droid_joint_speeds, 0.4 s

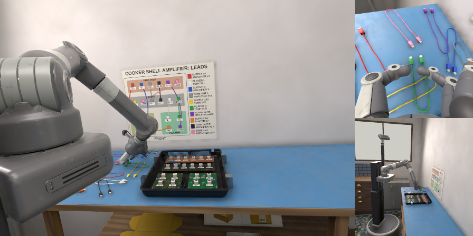R joints -50 71 -42 106 93 82 -86, 578 311 38, 13 65 -75, 99 -7 11, 13, tips 0 -19 158, 30 124 158, 0 17 160, -30 125 156. Torso joints 893. Base. Camera -128 -424 437, 85 50 -19, 49 -87 -8

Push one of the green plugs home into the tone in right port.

[-0.12, 0.06, 0.05, 0.02, 0.32, -0.17, 0.15, 0.92, 0.000, 0.000, 0.000, 0.000, 0.000, 0.000, 0.000, 0.000, 0.000, 0.000, 0.000, 0.000, 0.000, 0.000, 0.000, 0.000]
